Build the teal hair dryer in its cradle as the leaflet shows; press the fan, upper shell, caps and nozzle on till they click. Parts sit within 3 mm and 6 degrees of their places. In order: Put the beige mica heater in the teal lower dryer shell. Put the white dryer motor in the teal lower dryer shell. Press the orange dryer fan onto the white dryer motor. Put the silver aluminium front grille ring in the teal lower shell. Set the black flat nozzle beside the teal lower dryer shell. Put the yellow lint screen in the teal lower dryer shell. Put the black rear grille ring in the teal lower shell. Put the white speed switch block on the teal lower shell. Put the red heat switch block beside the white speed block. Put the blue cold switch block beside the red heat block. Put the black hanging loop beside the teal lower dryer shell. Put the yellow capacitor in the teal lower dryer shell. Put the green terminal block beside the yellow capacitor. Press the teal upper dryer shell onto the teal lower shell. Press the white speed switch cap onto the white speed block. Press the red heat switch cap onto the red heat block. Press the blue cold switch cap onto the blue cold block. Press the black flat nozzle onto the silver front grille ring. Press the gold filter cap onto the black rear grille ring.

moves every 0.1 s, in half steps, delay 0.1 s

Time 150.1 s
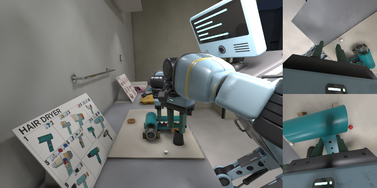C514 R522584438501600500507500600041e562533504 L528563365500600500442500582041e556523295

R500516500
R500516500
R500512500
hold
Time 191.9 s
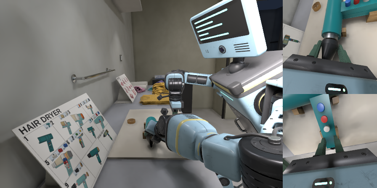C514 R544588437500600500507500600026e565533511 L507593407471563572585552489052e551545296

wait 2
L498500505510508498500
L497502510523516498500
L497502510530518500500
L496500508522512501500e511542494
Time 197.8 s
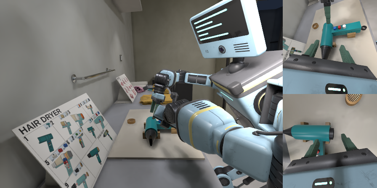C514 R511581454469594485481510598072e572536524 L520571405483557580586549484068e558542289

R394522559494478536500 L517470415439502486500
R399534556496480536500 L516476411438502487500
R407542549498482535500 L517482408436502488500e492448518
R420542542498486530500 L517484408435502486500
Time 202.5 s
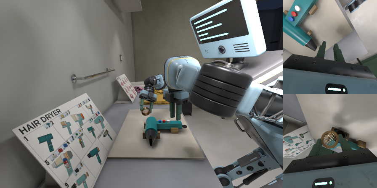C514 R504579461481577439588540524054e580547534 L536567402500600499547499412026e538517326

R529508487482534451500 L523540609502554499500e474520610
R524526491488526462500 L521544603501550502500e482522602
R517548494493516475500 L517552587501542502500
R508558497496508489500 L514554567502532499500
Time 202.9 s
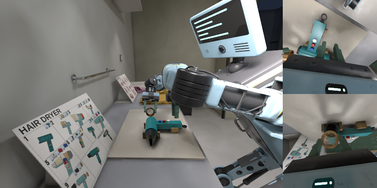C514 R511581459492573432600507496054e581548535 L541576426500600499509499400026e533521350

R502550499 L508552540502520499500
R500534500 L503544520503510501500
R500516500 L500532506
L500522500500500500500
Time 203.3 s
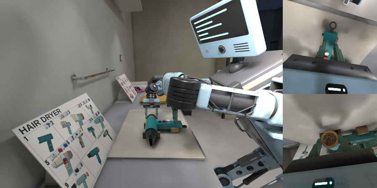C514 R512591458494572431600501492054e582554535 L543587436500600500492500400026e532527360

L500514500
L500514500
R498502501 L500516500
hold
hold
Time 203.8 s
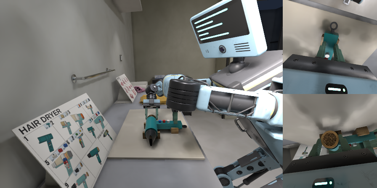C514 R512591458493572431600502492054e582554535 L543589437499600500491500400026e532528360

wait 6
R497502497499500498500
R495504493
R497504491
R497502492
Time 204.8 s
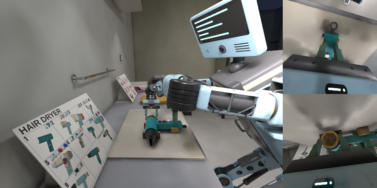C514 R512592457494572431600501492054e582554534 L543589437499600500491500400026e532528360

R499502496
R499504498
R499506498
R497506499
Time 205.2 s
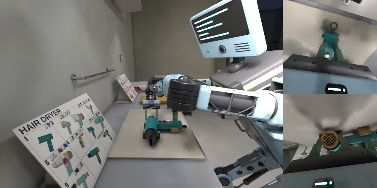C514 R512592456494572431600501492054e581554534 L543589437499600500491500400026e532528360

R497504499
R497504499
R499504496
R498504494
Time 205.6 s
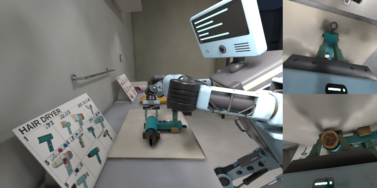C514 R512592456494572431600501492054e581555533 L543589437499600500491500400026e532528360

R498502490494500500500
R497500486487498500500
R495500487489498500500
R496500489496498500500
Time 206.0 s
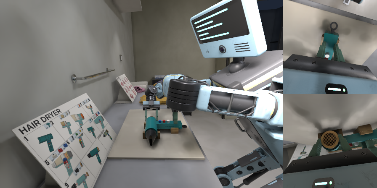C514 R511593454494568427600501493054e581557533 L543589437499600500492500400026e532528360

hold
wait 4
R499500492
R498500488
R498500484
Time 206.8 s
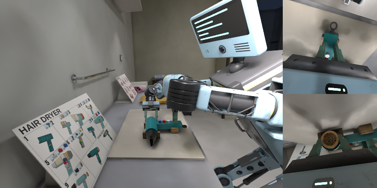C514 R511593453495568427600500493054e580557532 L543589437499600500492500400026e532528360

R499500479
R497500475
R498500471
hold
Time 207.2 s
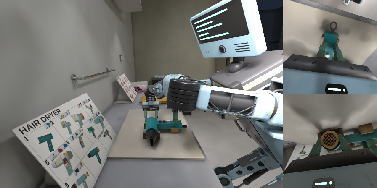C514 R511593452495568427600500494054e580557532 L543589437499600499492499400026e532528360

R499500475
R500500483
R499502492
R499502498
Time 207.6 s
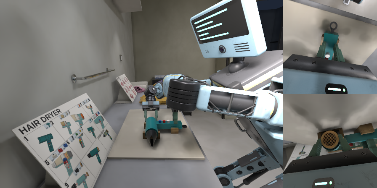C514 R511592452495569427600501494054e580557532 L543589437499600500492500400026e532528360

R500502504
R500502506
R498502507
R498500507
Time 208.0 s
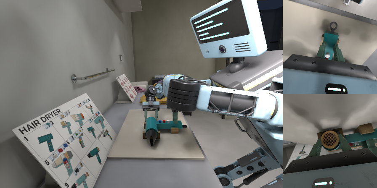C514 R511593453495567426600500494054e580558532 L543589437499600500491500400026e532528360

hold
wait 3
R499500503 L499508498
R498500501500500500516 L499502498
hold
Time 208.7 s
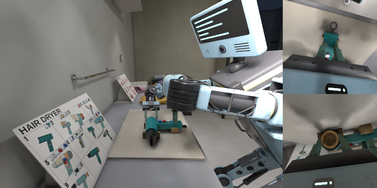C514 R511593453495567426600500494054e581558532 L543589437499600500491500400026e532528361

hold
hold
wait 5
R501502497
hold
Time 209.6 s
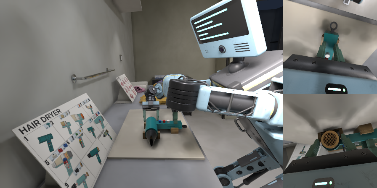C514 R511592453495567426600500494070e580558532 L543589437499600500491500400026e532528360

hold
hold
R498488501 L499490498
R501474502 L498476494
R507456506504500499500 L494456479500494500500
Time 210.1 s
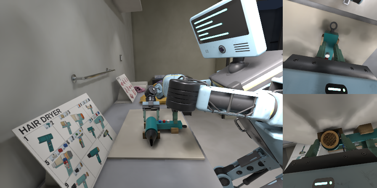C514 R511592453495567426600500494070e580557532 L543588437500600500491500400026e532528360

R514444514508502499500e505458513 L492444456500488500500e507464455
R527436528516502498500e515444522 L486440428500480500500e509462426
R546436543524502495500e526440529 L481444407500474500500e512472406
R561444561532502495500e537438536 L477452391500470500500e517480391
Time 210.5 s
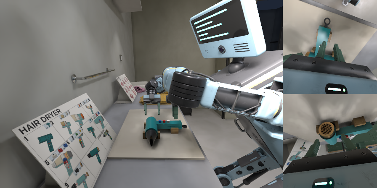C514 R515581456495572431600500493070e582549535 L541577428499600500500500400026e533522351

R571452572538504494500 L477456385500468500500e526486386
R579458580542504493500 L475462381497468499500e534490385
R581462581545504494500 L476468379497468499500e541498391
R582468585545504494500 L474476377499466498500e549506390
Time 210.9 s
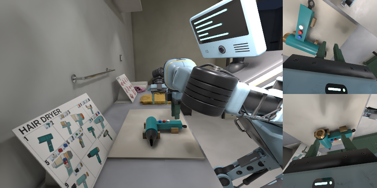C514 R530569471496588453599498490070e591536543 L536567403499600500523500403026e538518326

R582474585545506494500 L474482377500466500500
R579482582543506495500 L477486385498468501500
R571488572538504494500 L480492401497472499500
R552492555530502495500 L484496427497480499500
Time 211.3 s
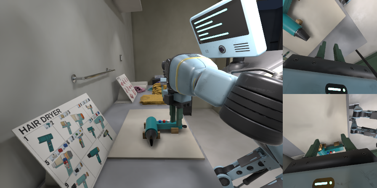C514 R547564489498599484599500485070e603528549 L530563377500600500547501412026e549521303

R535496536520502497500 L486500452498486501500
R515500518 L494500477
L498500494500498500500
R500502500501500497500
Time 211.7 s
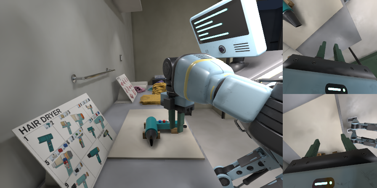C514 R555562497499600499599501483070e608527551 L528562365500600500557500418026e555524295

hold
hold
hold
hold
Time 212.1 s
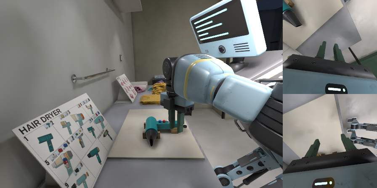C514 R555563497500600500599500483070e608527550 L527562365500600500557500418026e555524295

hold
hold
hold
hold
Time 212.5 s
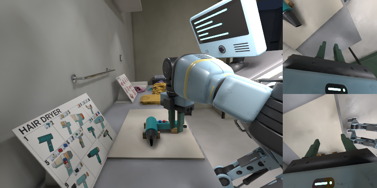C514 R555563497501600500599500483070e608527550 L527562365500600500557500418026e555524295

hold
hold
hold
hold
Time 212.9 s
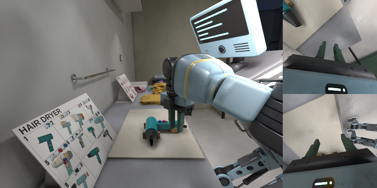C514 R555563497501600500599500483070e608527550 L527562365500600500557500418026e555524295

done
